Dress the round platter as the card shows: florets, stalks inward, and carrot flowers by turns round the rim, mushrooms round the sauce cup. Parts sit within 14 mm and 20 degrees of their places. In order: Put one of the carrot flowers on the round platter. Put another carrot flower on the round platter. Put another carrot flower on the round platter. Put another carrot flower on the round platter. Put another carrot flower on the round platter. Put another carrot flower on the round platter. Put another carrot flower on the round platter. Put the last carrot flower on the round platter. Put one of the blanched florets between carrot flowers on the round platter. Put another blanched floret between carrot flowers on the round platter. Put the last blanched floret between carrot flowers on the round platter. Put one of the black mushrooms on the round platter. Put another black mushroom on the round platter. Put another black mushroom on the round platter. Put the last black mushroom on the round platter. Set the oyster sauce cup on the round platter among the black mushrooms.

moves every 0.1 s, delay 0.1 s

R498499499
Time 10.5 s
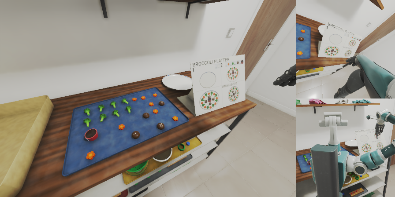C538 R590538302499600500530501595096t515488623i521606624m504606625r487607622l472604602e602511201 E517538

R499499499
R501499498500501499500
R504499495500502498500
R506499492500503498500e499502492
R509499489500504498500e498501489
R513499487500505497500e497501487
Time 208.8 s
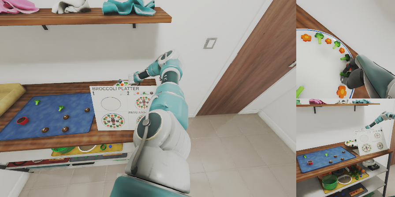C548 R465657415500600500494500600004t515533624i516559625m507545562r490543556l478542551e524559353 E424548

R501482498m499499508r500498507l501498506
R501477499m499500504
R500475498r500500504l500500503
R501476498m500500502r500500502l500500502
R500480499r500500502
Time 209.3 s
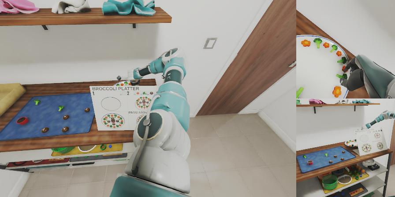C548 R465647415500600500494500600011t515528624i515566625m506544569r490541563l478540557e529555351 E424548

R501486499m500500502
R500493498m500500502r500500502l501500501
Rm500500502
R501499499m500500502
Rm500500502l500500501
hold
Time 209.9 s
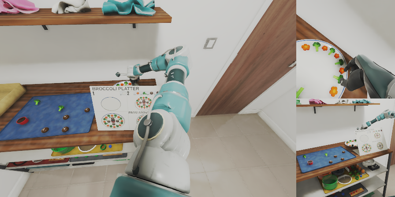C548 R465642415500600500494500600011t515528624i515566625m506543574r490541566l479539560e531554351 E424548

Rr500499500
R500499499m500501501
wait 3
B502500500
B505501501
B511503502
B517505504
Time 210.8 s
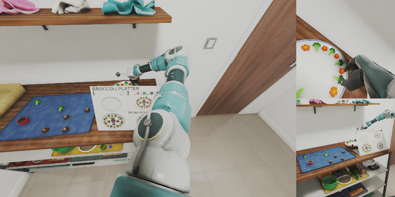C548 R465642415500600500494500600011t515528624i515566625m506544574r490540566l479539560e529554351 E424548

B523506505
B527508506
B532509506
B537511507
B542512509
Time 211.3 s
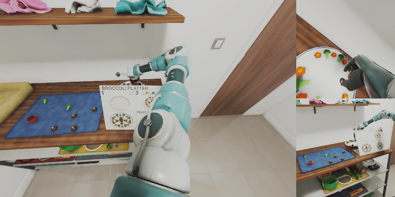C548 R465642415500600500494500600011t515528624i515566625m506544574r490540566l479539560e527554351 E424548

B547513510
B550513510
R499500499 B553514510
B556516511
B559517512
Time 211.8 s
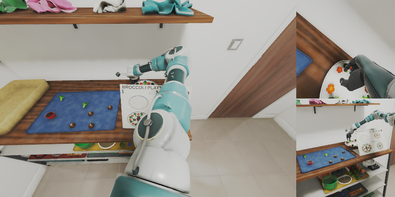C548 R465642415500600500494500600011t515528624i515566625m506544574r490540566l479539560e526554351 E424548

B561517513
B562517513
B563518513
B563518513
B563518513
